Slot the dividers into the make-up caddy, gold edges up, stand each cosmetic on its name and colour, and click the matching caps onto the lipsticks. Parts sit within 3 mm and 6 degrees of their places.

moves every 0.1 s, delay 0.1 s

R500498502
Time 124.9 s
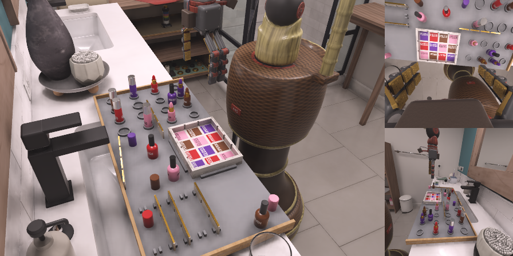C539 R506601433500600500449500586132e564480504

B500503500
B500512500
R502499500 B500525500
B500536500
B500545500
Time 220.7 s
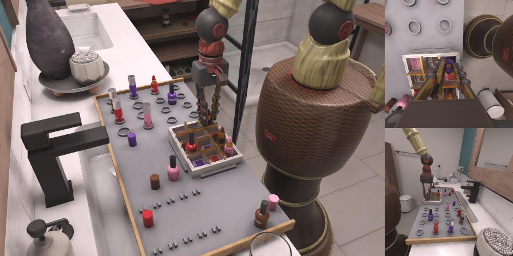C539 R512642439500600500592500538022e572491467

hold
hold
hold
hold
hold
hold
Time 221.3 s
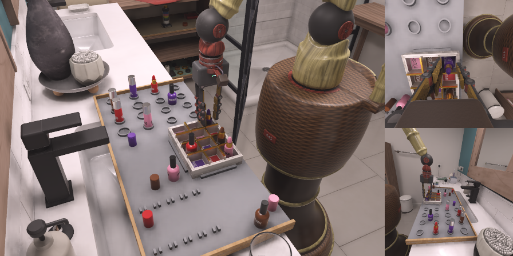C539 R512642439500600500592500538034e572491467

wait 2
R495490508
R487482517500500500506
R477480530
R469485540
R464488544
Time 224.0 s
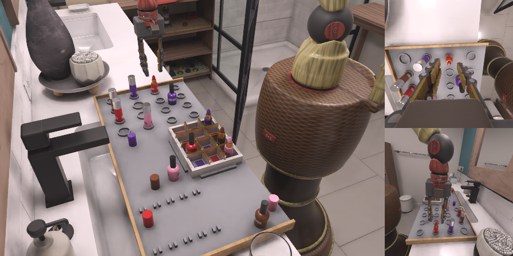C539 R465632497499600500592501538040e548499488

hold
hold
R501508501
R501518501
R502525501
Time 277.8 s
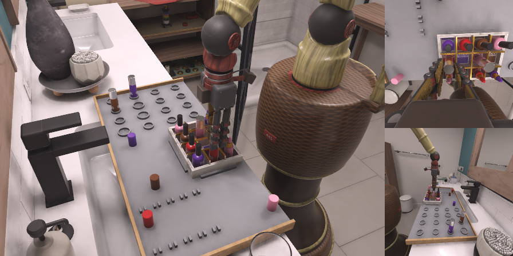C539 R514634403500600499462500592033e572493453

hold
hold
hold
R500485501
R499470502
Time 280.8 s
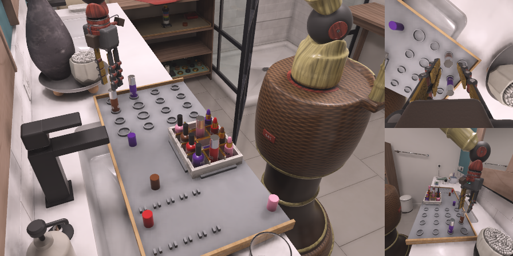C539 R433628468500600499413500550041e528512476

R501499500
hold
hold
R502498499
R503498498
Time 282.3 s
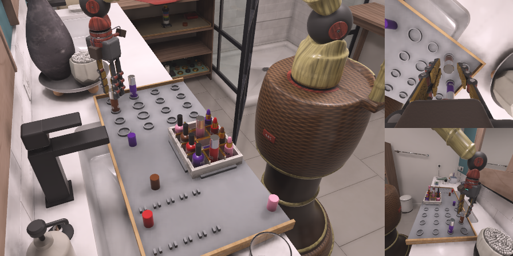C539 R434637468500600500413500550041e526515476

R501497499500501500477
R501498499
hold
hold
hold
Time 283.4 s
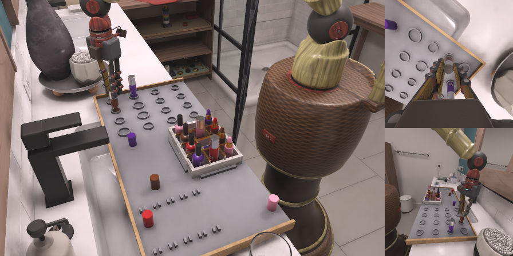C539 R434636467500600499414500550023e525515476

R507473497500499501500
R521466490500495501500
R536469483500491500500
R544475479500486499500
R546481478500483499500
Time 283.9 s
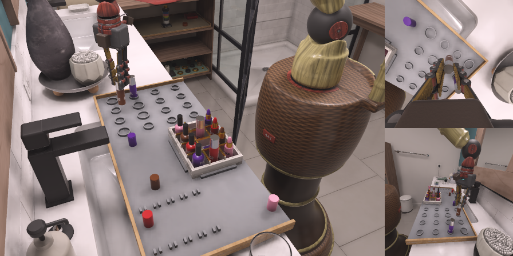C539 R446623462499600499408499539023e539503474

R546485478500481499500
R546485478500481499500
R546484478500481499500
R546484478500481499500
R546485478500480499500
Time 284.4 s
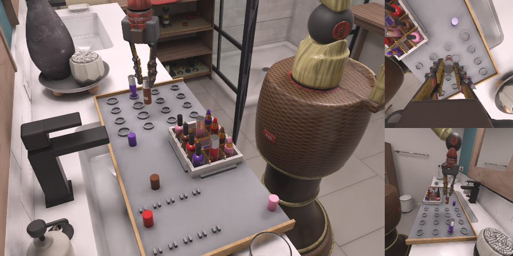C539 R470616450499600500400499506023e558492471

R546485478500480499500
R546485478500481499500
R545487479500481499500
R544497479499482499500
R541509481499483499500
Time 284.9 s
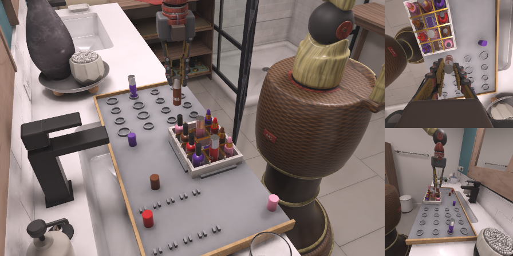C539 R493610439499600500404499472023e577486471

R529522487500489499500
R515529493500494499500
R505527498
R501519501
R501507502
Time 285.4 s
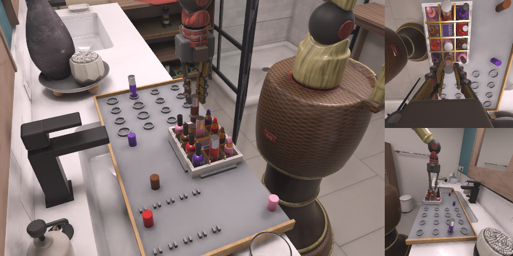C539 R501623434500600500408500462023e575488468

hold
hold
hold
hold
hold
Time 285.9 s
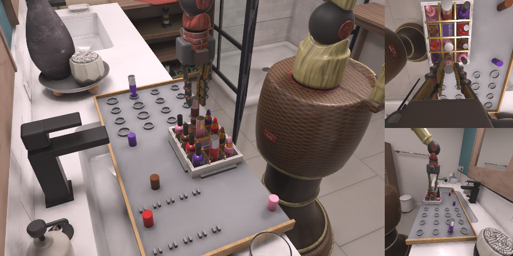C539 R501624435499600500408499462023e575488468

R500499502
R500499502
hold
hold
R500507502500500499500
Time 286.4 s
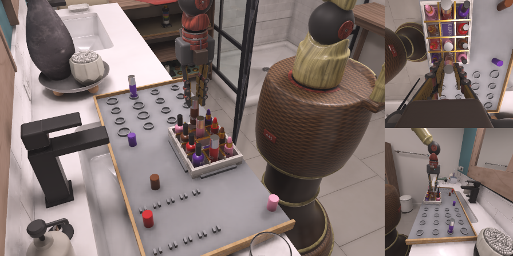C539 R501624435500600500408499462023e575488468

R500516502
R500520502
R500517501499500500500
R501512501
R502509501
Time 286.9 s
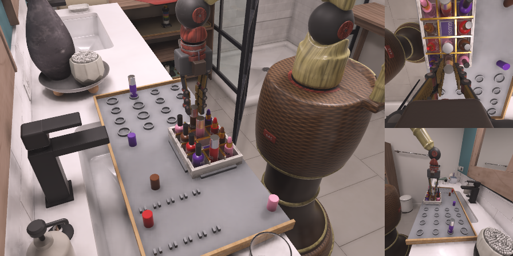C539 R501633435501600499408501462023e569491466

hold
hold
R501500501500500500512
hold
hold
hold
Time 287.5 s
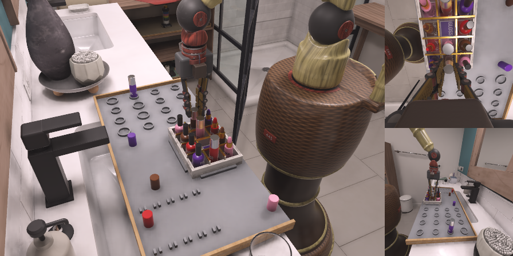C539 R501634435501600499408500462023e569491466

hold
hold
hold
hold
hold
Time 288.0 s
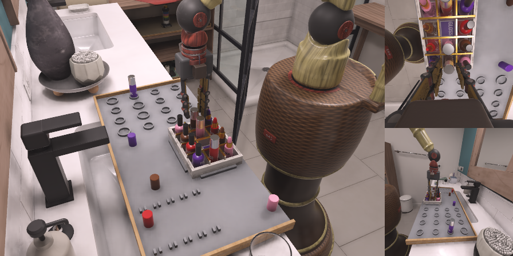C539 R501634435501600499408500462035e569491466

hold
R500488501
R499475502
R495462507
R490459513500500500506
R478473523
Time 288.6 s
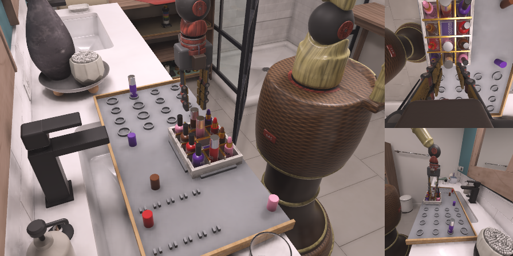C539 R500623437500600499408500462035e575487470

R468492532
R462504537
R462505538
R464505539
R465504539
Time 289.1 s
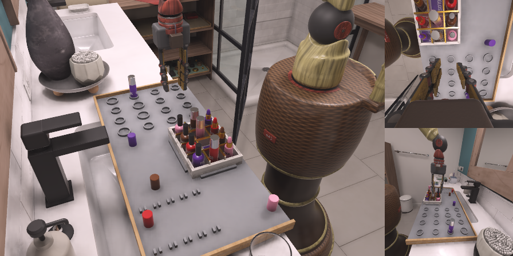C539 R482620453501600499408501462041e564491473

R464503538
R464504537
R464504537
R464505537501500502500
R464504536
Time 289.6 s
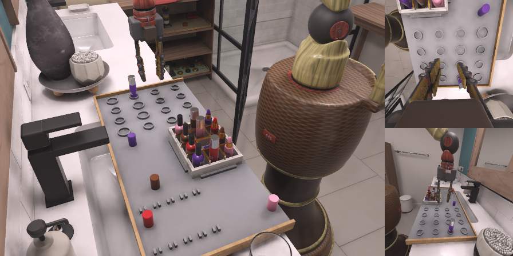C539 R463623473501600499408500462041e549497480

R467504535
R471504530
R477505524
R486506515
R494508507
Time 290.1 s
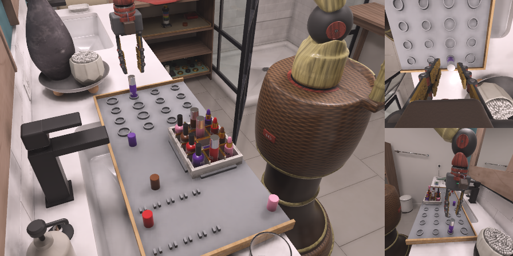C539 R447626489500600499408500462041e538504485

R499505502
R501501500
hold
hold
hold
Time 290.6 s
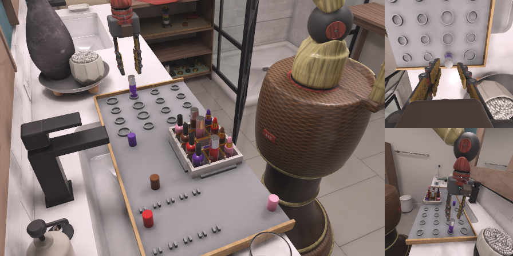C539 R446628490500600499408499462041e537505486

hold
R502497499
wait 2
R502498499
hold
R502500499
R502509500
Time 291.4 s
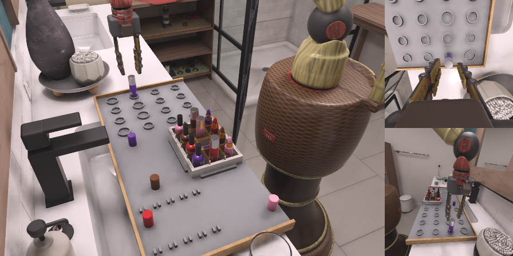C539 R446628489499600499408499462041e537505485

R501518501
R501519501
R501514500
R502507500
hold
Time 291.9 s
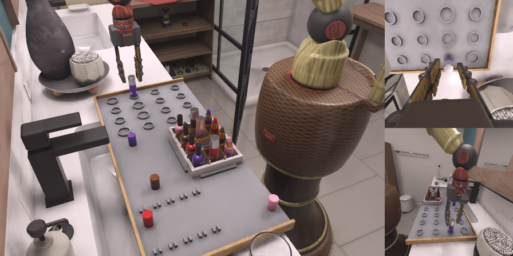C539 R446637490500600499408499462041e534509486

hold
R502497499500500500477
hold
hold
R501499500
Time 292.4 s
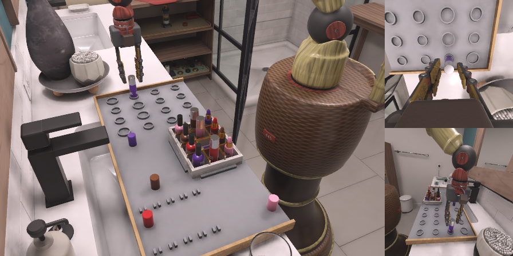C539 R446636490500600499408499462035e534509486

hold
hold
hold
hold
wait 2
R502486499
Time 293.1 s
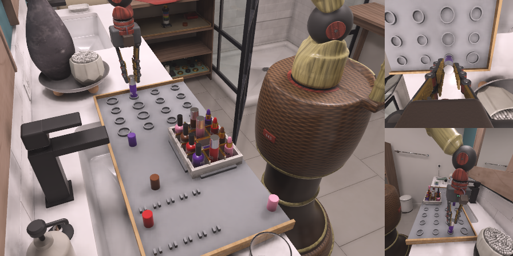C539 R446637490500600499408499462023e534509486

R505475495
R515470483
R527475471
R532479463
R534482460
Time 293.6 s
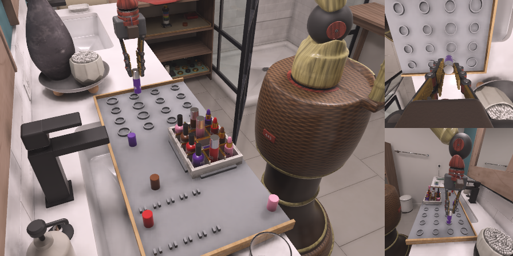C539 R455625479499600500408499462023e545500481

R534484460
R533484461
R533484461
R534483460
R534483460
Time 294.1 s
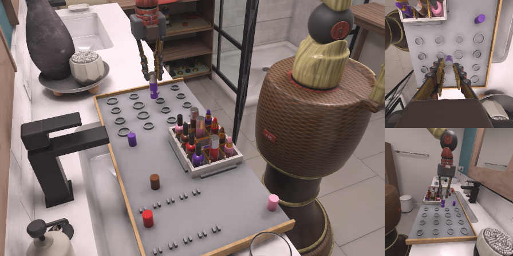C539 R472617459499600500408499462023e560492474

R534483460
R534484460
R533484461
R533484461
R533483461
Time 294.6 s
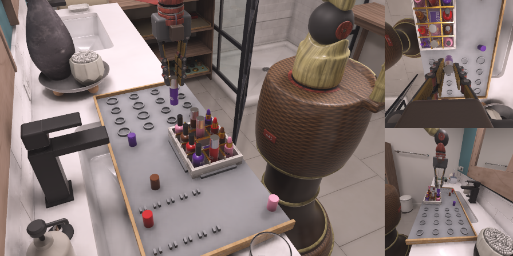C539 R490609438499600500408499462023e574486470

R534484461
R533484461
R533487461
R530494464
R521516475
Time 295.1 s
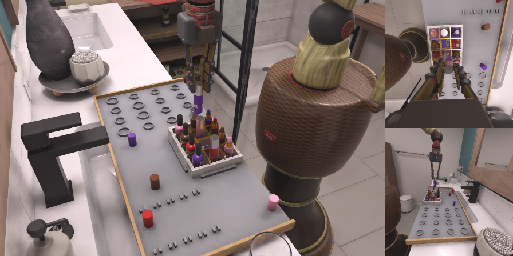C539 R507603417499600500408499462023e584484468

R512536487
R505543496
R502537499
R501525501
R501516501
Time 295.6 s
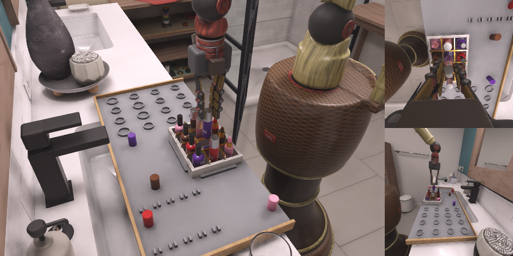C539 R510622413500600500408500462023e577488462

R501506502
hold
hold
R500499501
R500501501
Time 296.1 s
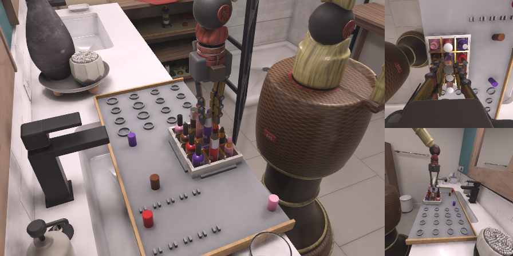C539 R510624413500600499408500462023e577489461

R501508501
R501515501
R501518501
R500516501
R500513502
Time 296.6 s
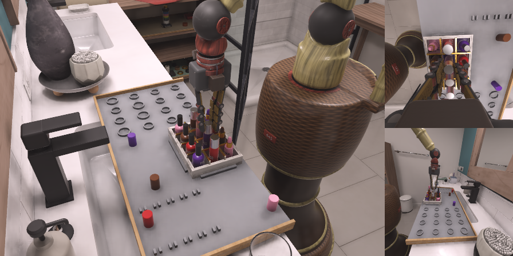C539 R510631413500600499408500462023e573491458

R501509502
hold
hold
R501498501
R500496501
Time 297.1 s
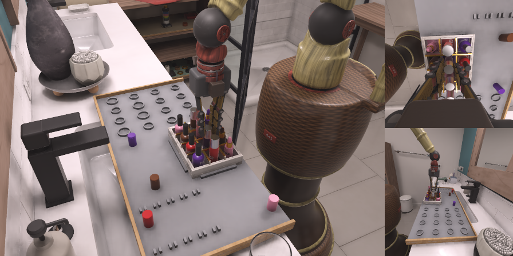C539 R510634413500600499408499462023e572492458

hold
hold
R500500502
R500501502
hold
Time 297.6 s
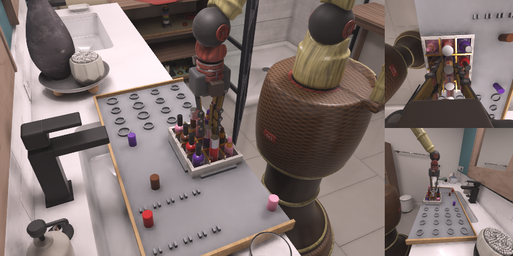C539 R510634413500600499408500462023e572492458

R500500501
hold
hold
R501500501500500500512
hold
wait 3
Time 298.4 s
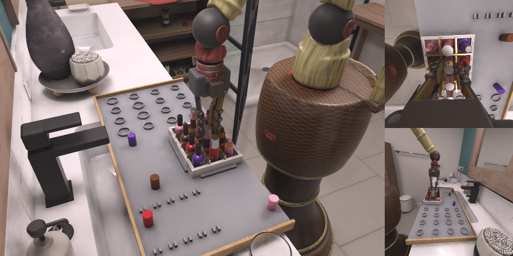C539 R510634413500600500408500462023e571492458

hold
hold
hold
hold
hold
hold
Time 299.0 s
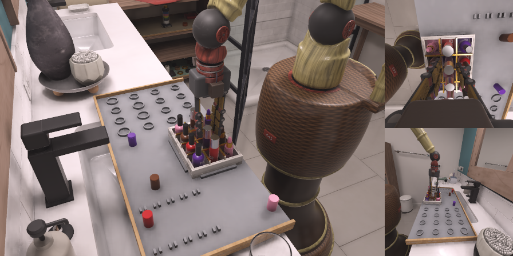C539 R510634413500600500408500462035e571492457

hold
R499499503
hold
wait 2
R501486502
R500471501
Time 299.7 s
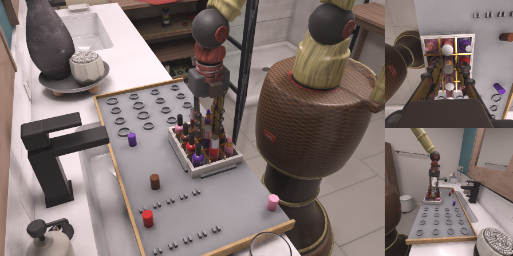C539 R510634413500600500408500462035e572492458

R498456500500502501500
R496453497500505500503
R486467488500511500500
R475489479500516500505
R468511473500519499500
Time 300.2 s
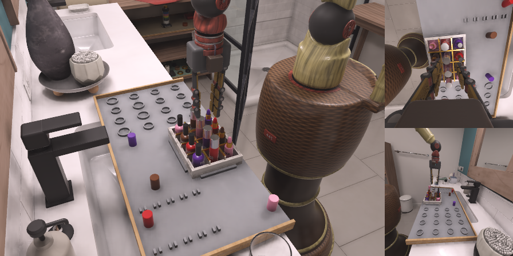C539 R506616410499600499404499472035e575488460

R465522470500519499500
R466526470500519500500
R467526471499519501500
R468525472499519501500
R469525473499518501500
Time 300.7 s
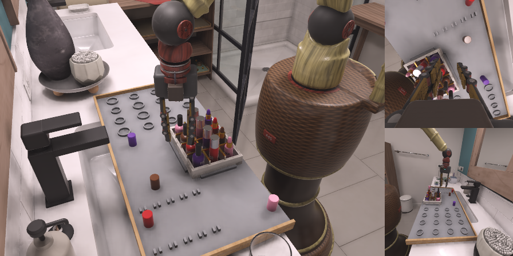C539 R488628394501600500400501506040e556501445

R472524475499514501500
R477521480499510501500
R485517488499506501500
R493513495
R498507500
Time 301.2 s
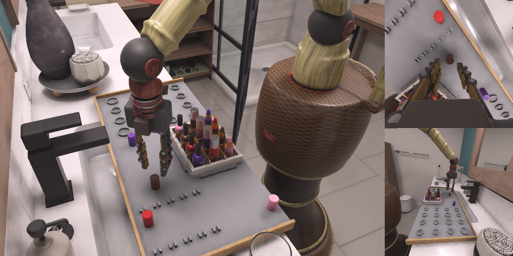C539 R476639383501600500403501526040e545512436

R500501501
hold
hold
R501510501
R501519501
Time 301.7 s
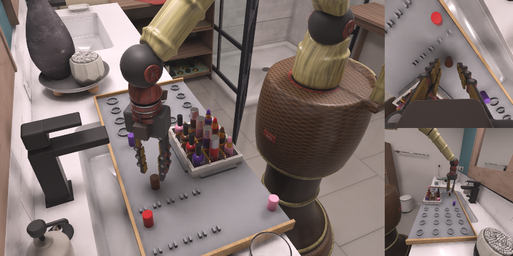C539 R475641383500600499403500526040e545513436

R501521501
R500513501
R501506502
R501501502
hold
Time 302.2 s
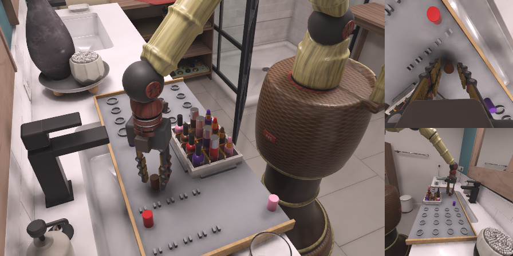C539 R476649382500600499403500526040e543516434

R500498501500500500472
hold
hold
hold
hold
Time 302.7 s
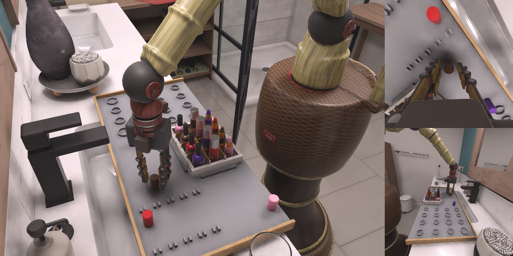C539 R475649382500600500403500526033e542516434

hold
hold
hold
hold
hold
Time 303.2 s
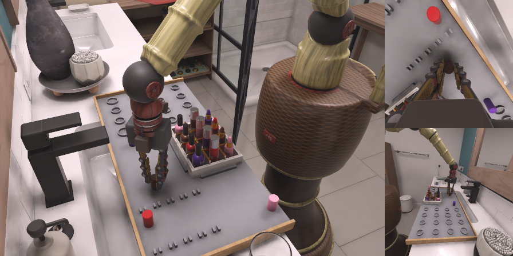C539 R475649382500600500403500526022e542516434

R502486502
R503473504500501500500
R509459508500503501500
R515455514500507500500
R521460517500512500500
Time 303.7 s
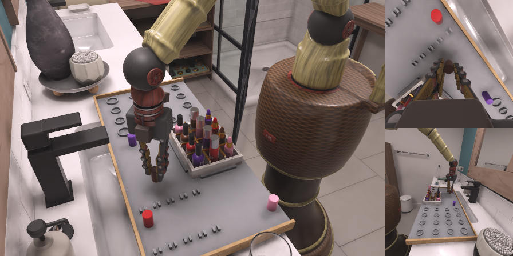C539 R478638384499600499404499529022e550507439

R523470520500516499500
R525478521500518499500
R526482522500519499500
R528485523501519499500
R529487524501519499500
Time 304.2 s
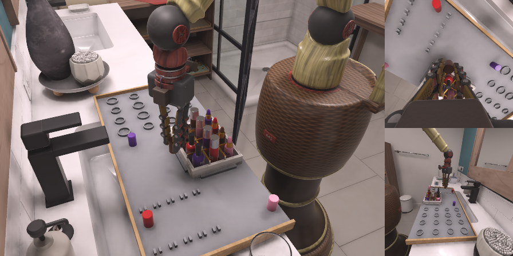C539 R491624395499600499417500556022e563496449

R529488524500519499500
R529489525500519499500
R529490525500518499500
R529491525501518500500
R530494525501518500500
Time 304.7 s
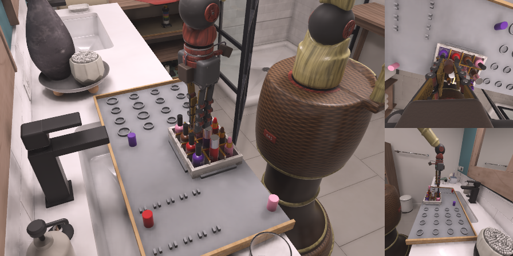C539 R506619407499600499441501581022e576488460

R530498524500517499500
R527507522500513499500
R522513519500509499500
R514516513
R506513506
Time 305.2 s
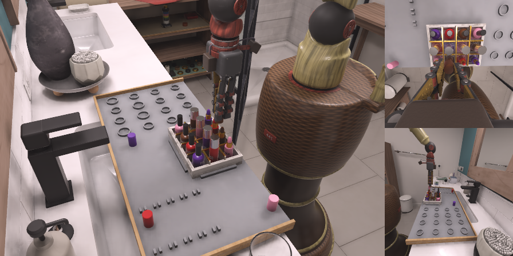C539 R520623418500600499462501592022e584486466

R502507502
R501502501
hold
hold
R501504502
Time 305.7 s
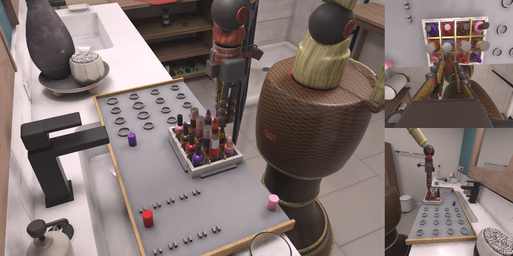C539 R520626418500600499462500592022e583487465

R501510502
R501514501
R501513501
R501510501
R501507502
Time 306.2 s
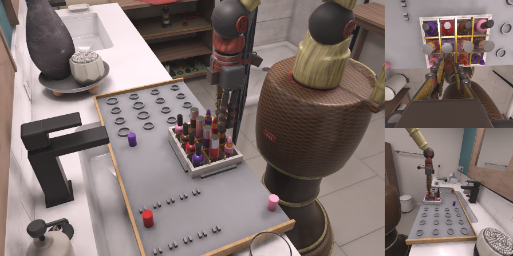C539 R521632418500600500462500592022e580489463

hold
R500500502
hold
hold
R500501501
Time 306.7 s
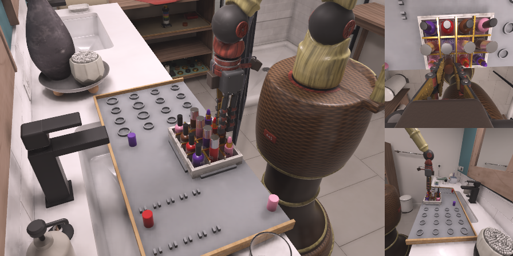C539 R521634418500600499462501592022e579489462

R500504501
R501506502
R501506502
R502506502
R502508503
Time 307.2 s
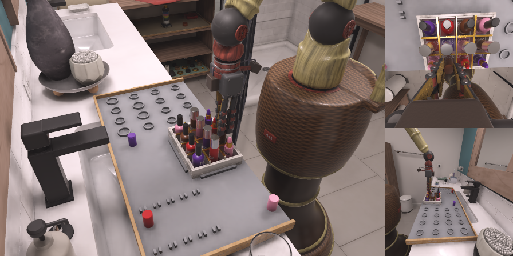C539 R520636418500600499462501592022e578490461

R503511503501500499500
R503513504
hold
hold
R503507503
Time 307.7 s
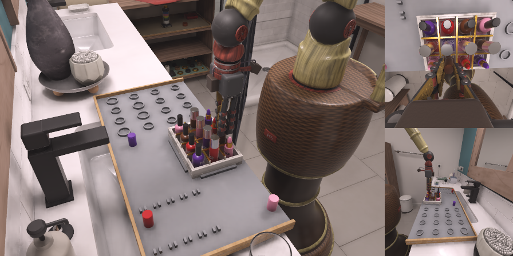C539 R520636418499600499462501592022e577490461

R502501502501500500500
R501495502
R501491503
R501491502
hold
